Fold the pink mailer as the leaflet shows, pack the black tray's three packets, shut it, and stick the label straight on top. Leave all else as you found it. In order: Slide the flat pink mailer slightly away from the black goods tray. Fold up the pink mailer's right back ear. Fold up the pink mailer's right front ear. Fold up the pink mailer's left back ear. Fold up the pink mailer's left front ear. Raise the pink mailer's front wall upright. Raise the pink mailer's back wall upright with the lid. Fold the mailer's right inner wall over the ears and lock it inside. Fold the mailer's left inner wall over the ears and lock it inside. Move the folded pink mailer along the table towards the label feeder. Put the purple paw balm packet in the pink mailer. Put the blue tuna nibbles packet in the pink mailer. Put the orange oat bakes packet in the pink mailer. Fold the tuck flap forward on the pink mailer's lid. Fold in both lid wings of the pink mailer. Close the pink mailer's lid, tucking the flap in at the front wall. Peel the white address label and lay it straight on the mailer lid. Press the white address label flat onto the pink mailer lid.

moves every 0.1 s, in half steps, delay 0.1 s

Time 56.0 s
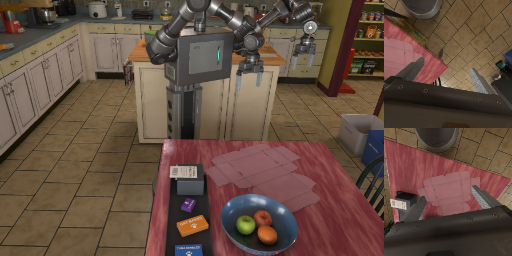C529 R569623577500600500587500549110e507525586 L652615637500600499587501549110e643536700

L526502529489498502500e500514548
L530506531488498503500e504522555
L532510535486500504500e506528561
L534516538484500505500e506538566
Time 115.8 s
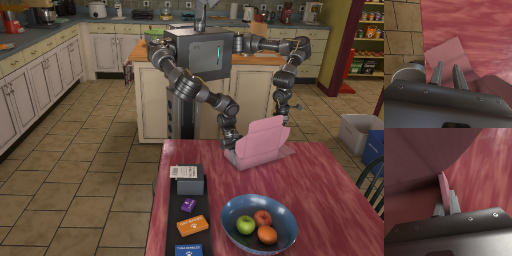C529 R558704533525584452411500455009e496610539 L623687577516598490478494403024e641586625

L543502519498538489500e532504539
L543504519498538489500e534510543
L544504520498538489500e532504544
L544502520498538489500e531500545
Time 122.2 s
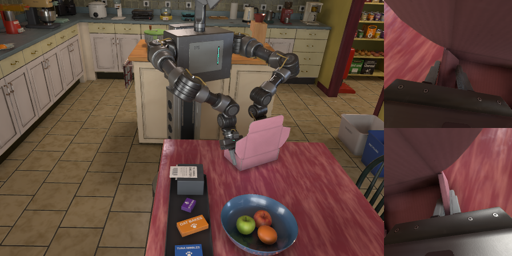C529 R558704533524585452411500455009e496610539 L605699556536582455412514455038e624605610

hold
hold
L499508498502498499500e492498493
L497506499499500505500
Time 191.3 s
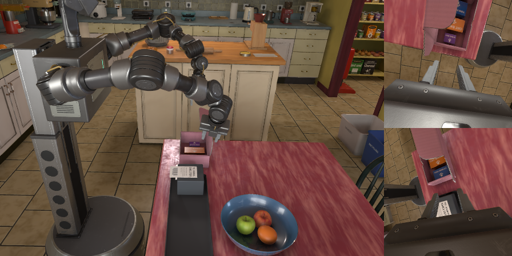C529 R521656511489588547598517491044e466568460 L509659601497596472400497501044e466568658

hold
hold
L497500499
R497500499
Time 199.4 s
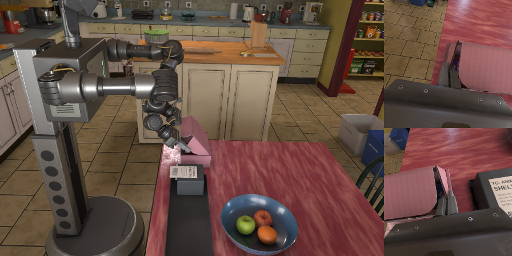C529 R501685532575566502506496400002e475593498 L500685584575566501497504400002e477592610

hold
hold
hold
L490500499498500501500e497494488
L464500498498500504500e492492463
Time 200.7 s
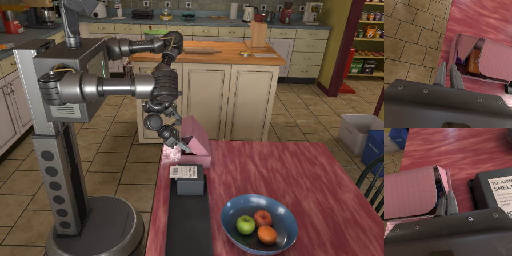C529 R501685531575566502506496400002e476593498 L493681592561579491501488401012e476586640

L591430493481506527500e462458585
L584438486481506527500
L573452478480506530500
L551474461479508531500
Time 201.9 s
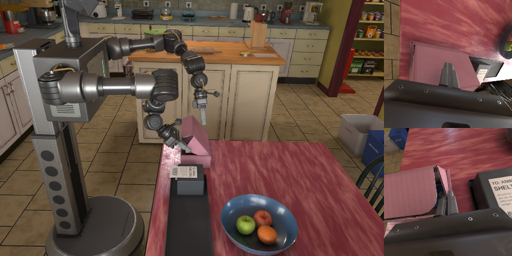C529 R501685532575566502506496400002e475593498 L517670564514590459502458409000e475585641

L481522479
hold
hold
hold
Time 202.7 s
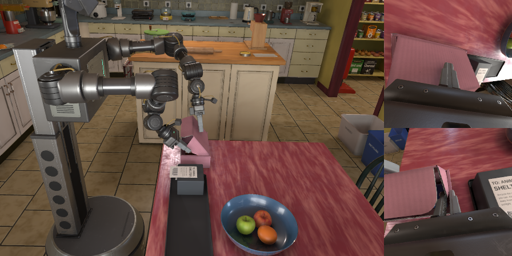C529 R501685532575566502506496400012e475594498 L514674557515590459502458409000e476588637

hold
R487498501504500502500e500490512
R464498502506502506500e496478537
R454496501505502509500e496474544
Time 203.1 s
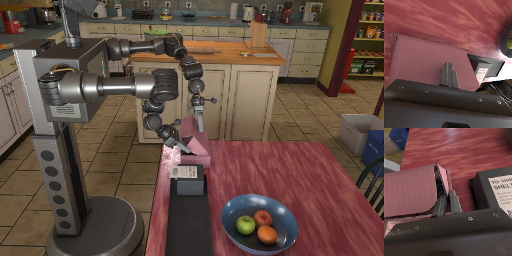C529 R499685532575566503506497400012e475593499 L514674557515590458502458409000e476588637

R461496500503502510500e496474533
R464492486506502510500e497468506
R462480471511504515500e498450473
R452474477512504521500 L497504499
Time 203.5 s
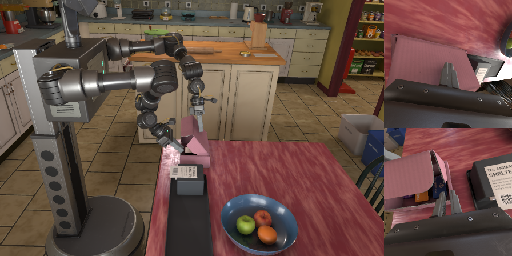C529 R491683530570571504505501400012e474588505 L514674557515590458502458409000e476588637

R443478505513504527488 L493508500500504500500
R444484542514502529500 L488512500
R458486571515500526500 L487516501
R479488587513498522500 L485518502
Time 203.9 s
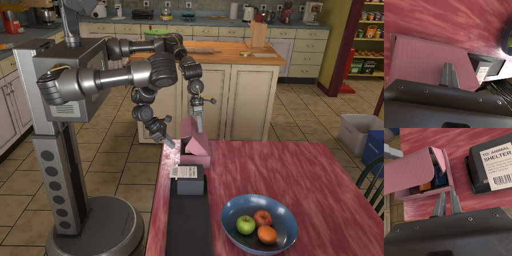C529 R481679533558581510501511401012e474579498 L513675557514590458500458409000e476589637

R502486591510498522500 L487518501
R527486582508498521500 L487518501
R550486573506498518500e499496491 L487518501
R553500550503498512500 L489516502
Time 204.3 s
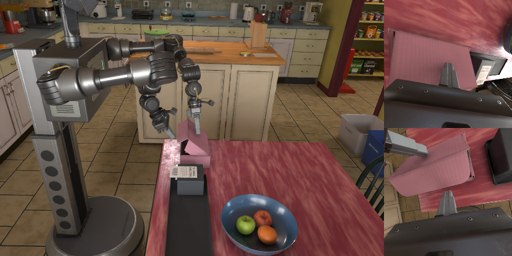C529 R482677549545588515500517401000e474577497 L510678557514590458500457410000e476590638

R541516527
R525528506 L498506501
R517524497
R512520497 L498506501
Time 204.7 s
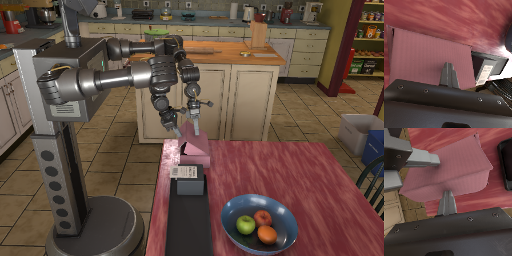C529 R489680555542589516500517402000e475581496 L509679557514590458500457410000e476591638

R511518498 L498506501
R511518498 L498506501
R512516500 L498508501
R509516499 L496510500
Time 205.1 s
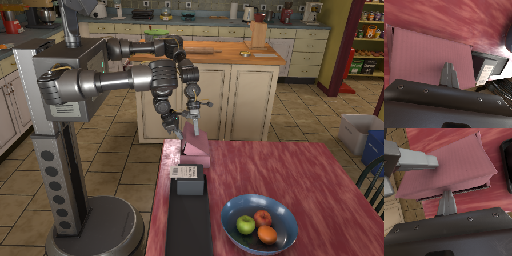C529 R491683554542589516500517402000e475583496 L509679557514590458500457410000e476592638

R507516500 L496510500
R506516499 L496512500
R503516498 L494512501
R501516497 L494514501
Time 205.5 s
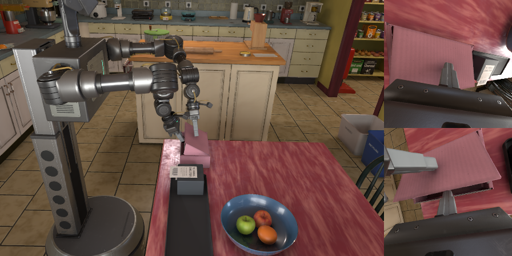C529 R492686555542590516500517402000e475586495 L508681557514590458500457410000e476592638

R499516498 L494514501
R500512500 L496512500
hold
hold
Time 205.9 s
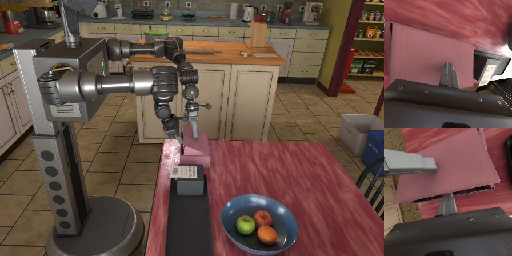C529 R491689554542589516500517402000e475589496 L508682557514590458500457410000e476594638

hold
R498500501 L498508501
R496500500 L497510502
R487500501 L496514500
R476496498 L496514500
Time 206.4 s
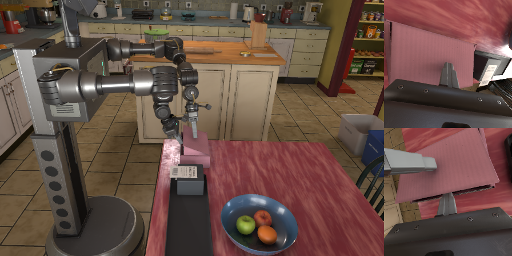C529 R491689554542589516500517402000e475589496 L507683557514590458500457410000e476594638

R457488486e498480508 L494518501
R445476469e497470499 L494520501
R452468449 L494524501
R470462432 L494524501
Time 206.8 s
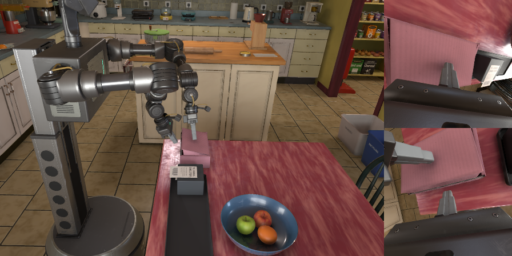C529 R482686551542589516500517402000e475586497 L506686557514590458500457410000e476596638

R486462425 L496524500
R494464422 L498524501
R498466429 L498520501
R499468436 L498518501
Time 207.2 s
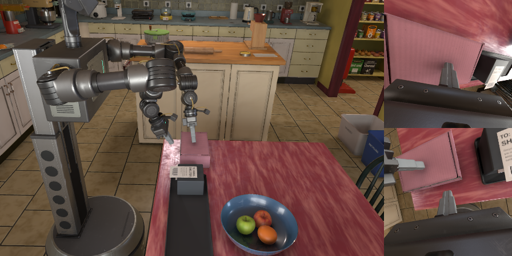C529 R479678536542589516500518402000e474579484 L506690557514590458500457410000e476599638

R499480459
R500492484 L498508501
hold
hold
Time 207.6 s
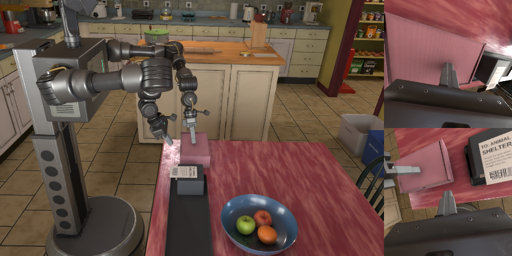C529 R479675529542589516500517402000e472576473 L506691557514590458500457410000e476600638

hold
R497500479512510497530e492508458 L501470518502500499500
R495500459526520497500e481524412 L504436539
R491500445535526496500 L512424572501498497500
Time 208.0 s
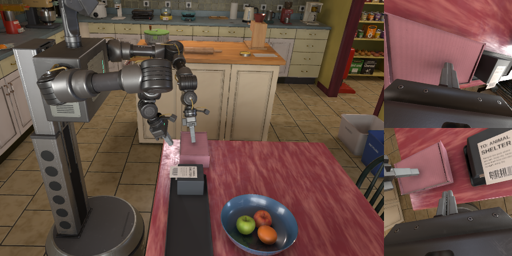C529 R479675527543588518497522402008e472576472 L506688559514590458500458409000e476599639

R489500446535526496500 L513442597501498497500e475450584
R489500446535526496500 L516458615500496496500
R491500449535526496500 L516464611
R493498448535526496500 L510478573
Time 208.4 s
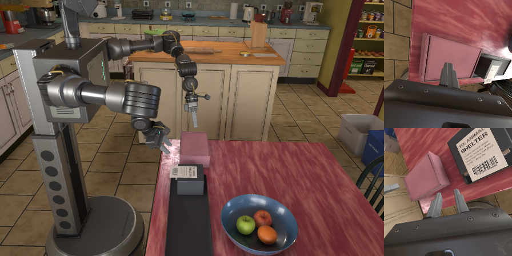C529 R478675517550582530481544412030e464586446 L508677578517589458501458409000e472589655

R491498445535526496500 L504490530
R492498442535526496500
R492500442536526495500
R492498447536526495500
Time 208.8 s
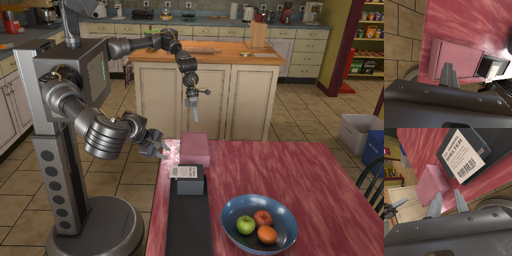C529 R476675506557572538467563430030e443602419 L509675584517589458501458409000e468587662

R492496447534526494500
R492496447534526494500
R493496444535526496500e398514464
R494498441536526495500e410506474
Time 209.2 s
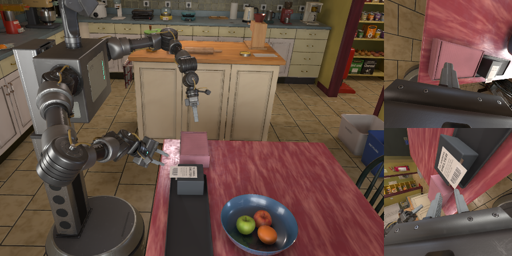C529 R475674495566562542459578452030e417612404 L509675584517589458501458409000e468587662

R494496446534524494500e429500481
R496500465520516495500e458500487
R499498487
R502498499502502499500
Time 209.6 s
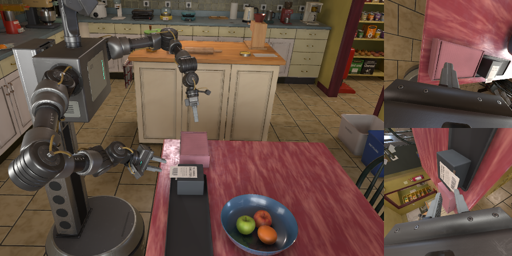C529 R474674486574552543456586473030e403612400 L509675584517589458501458409000e468587662

R501500502
hold
hold
hold
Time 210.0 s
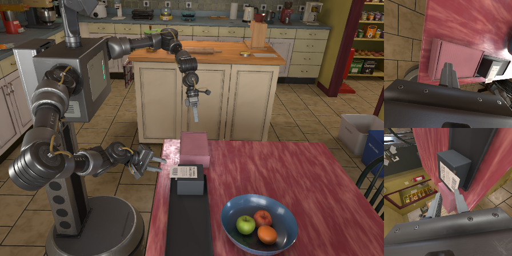C529 R474674486574552543456586474030e402613400 L509675584517589458501458409000e468587662

R498498501 L497498499
hold
hold
hold
R501516502507500489492
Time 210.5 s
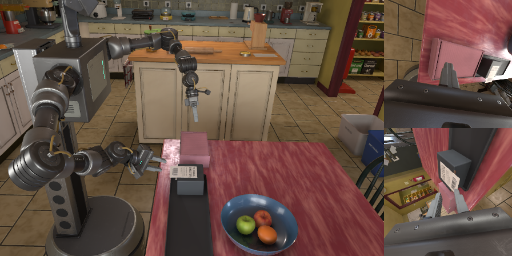C529 R474674486574552543456586474030e402613400 L509674584517589458501458409000e468587662

R502532503515500478500
R501544502519500468500
R502540499518500467500 L499498498
R502542499518500467500
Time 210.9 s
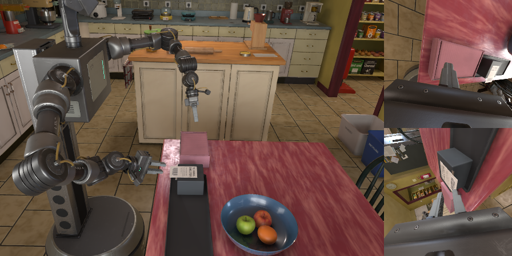C529 R474678487579539547466592481022e403620402 L509674584517589458501458409000e468587662

R503540501517500469500
R510534508514500473500
R520526514511500480500
R532514519507502489500
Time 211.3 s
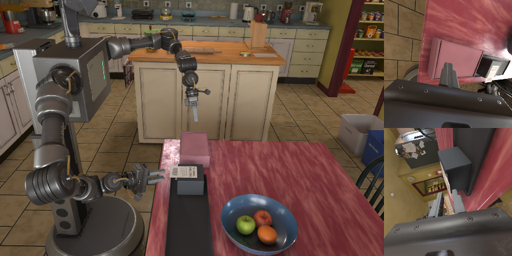C529 R475686487585517550486599491022e404634407 L509674584517589458501458409000e468587662

R537506520e531522521
R534500519
R528500516500500500500
R517500509 L500500500
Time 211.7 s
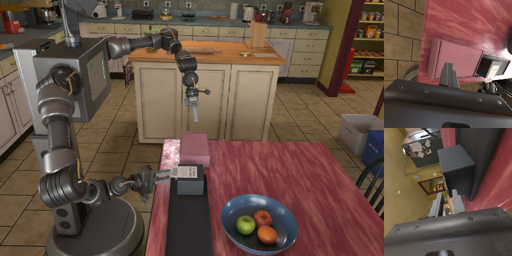C529 R481688491586510550491599495022e410640412 L509674584517589458501458409000e468587662

hold
hold
R498500501500500500478
hold
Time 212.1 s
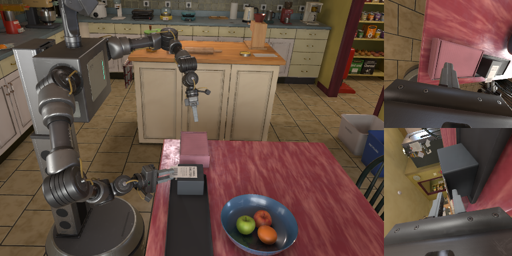C529 R483688492586510550491599495022e411641413 L509674584517589458501458409000e468587662

hold
hold
R500504500
R500494500
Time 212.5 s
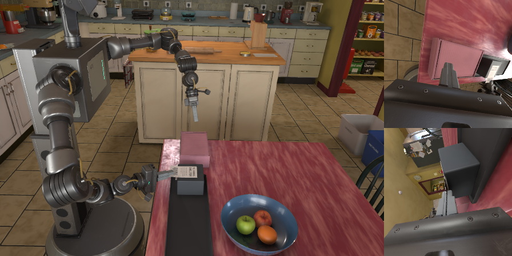C529 R483687492586509550492600496000e411641413 L509674584517589458501458409000e468587662

R500482500
R497460499
R495446499
R494436506
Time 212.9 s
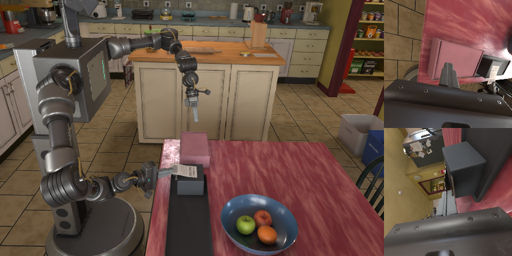C529 R483683492586510550491599495000e411639412 L509674584517589458501458409000e468587662

R500438523
R510458552e529508513
R518480578499498498500e547536537
R521498592e556556556
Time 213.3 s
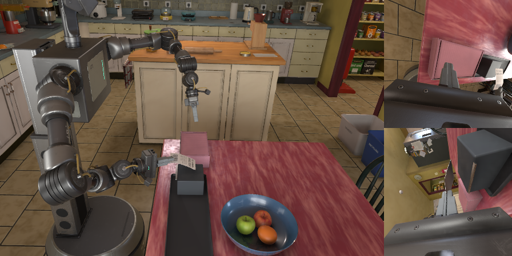C529 R483673499586510550491599495000e411635410 L509674584517589458501458409000e468587662

R521500596501500497500e553562564
R520502595e552562569
R520502595e550558573
R520502595499500498500e547556577
